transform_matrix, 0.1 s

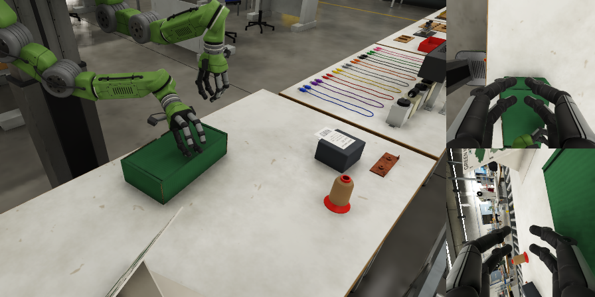R 681 -30 145, 85 -37 -37, -34 15 -93, 30, tips 19 -23 147, 18 23 147, -18 23 147, -18 -23 147. L 570 194 180, -1 -2 -100, 100 0 -1, 12, tips 18 14 147, 18 -14 147, -18 -14 147, -18 14 147. Base. Camera 1147 -562 663, -46 66 -60, 81 59 3
right matrix: -0.396 -0.342 0.852 0.681 -0.918 0.146 -0.368 -0.030 0.001 -0.928 -0.372 0.145; gripper: 0.030; thumb: 0.019 -0.023 0.147; index: 0.018 0.023 0.147; middle: -0.018 0.023 0.147; ring: -0.018 -0.023 0.147
left matrix: 0.002 1.000 -0.014 0.570 1.000 -0.003 -0.019 0.194 -0.019 -0.014 -1.000 0.180; gripper: 0.012; thumb: 0.018 0.014 0.147; index: 0.018 -0.014 0.147; middle: -0.018 -0.014 0.147; ring: -0.018 0.014 0.147
base: 0.000 0.000 0.000

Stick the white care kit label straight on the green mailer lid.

right matrix: -0.396 -0.344 0.851 0.682 -0.918 0.146 -0.369 -0.030 0.002 -0.928 -0.373 0.145
left gripper: 0.013; middle: -0.018 -0.013 0.146
base: 0.001 0.001 0.001
